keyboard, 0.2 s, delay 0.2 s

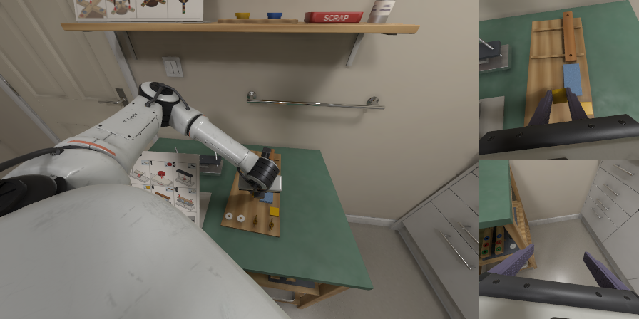R 483 587 -81, 38 71 60, 85 0 -53, 128. L 69 512 386, 5 88 47, 100 0 -10, 35. Base. Head 42 42. Camera 1377, 0 67 74, 100 0 0

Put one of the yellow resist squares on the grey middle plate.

L> a24 r23 w33 q5 x8
